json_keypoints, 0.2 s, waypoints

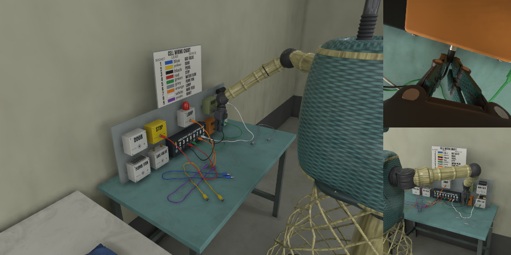R 834 -411 56, 10 0 -99, 0 -100 0, 14. Base. Camera -25 972 775, 57 -71 -40, -79 -61 -3
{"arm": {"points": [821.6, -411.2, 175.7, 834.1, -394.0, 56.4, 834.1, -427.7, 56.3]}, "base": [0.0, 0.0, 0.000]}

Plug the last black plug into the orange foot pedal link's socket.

{"arm": {"points": [820.4, -411.6, 176.3, 833.5, -401.2, 57.0, 833.5, -421.2, 57.0]}, "base": [0.1, 0.0, 0.000]}
